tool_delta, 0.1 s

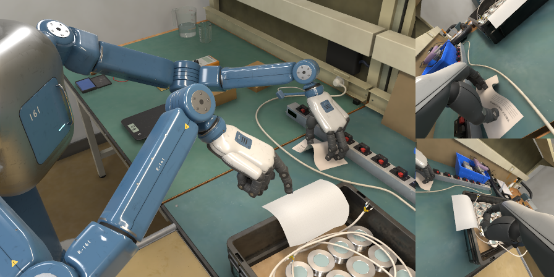R 62 695 701, 0 100 0, 98 0 -22, 0, tips 46 111 134, 41 156 172, 7 57 91, -14 54 84, -31 53 78. L 344 900 1094, 5 100 3, -50 0 87, 71, tips 30 -19 177, 29 -104 177, 6 -119 178, -14 -54 84, -30 -54 77. Camera 921, -4 60 80, 100 6 0

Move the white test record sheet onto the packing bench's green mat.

R500500500500500500500t501500501i500500500m500500500r500500500l500500500 L499501500501500500502t502499500i501494501m500500500r500500500l501500500
